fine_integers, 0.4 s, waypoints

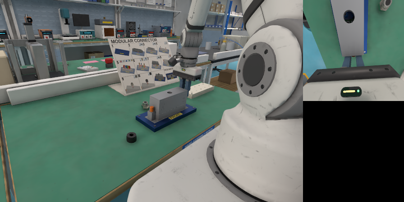R 432 -280 76, 0 0 -100, 100 1 0, 14. Base. Camera 26 275 346, 67 -61 -42, -66 -75 4
43165,-27957,7589,22093,22319,12,1356,0,0,0

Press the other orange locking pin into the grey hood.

43139,-27921,5942,22165,22385,38,40,-7,-1,0
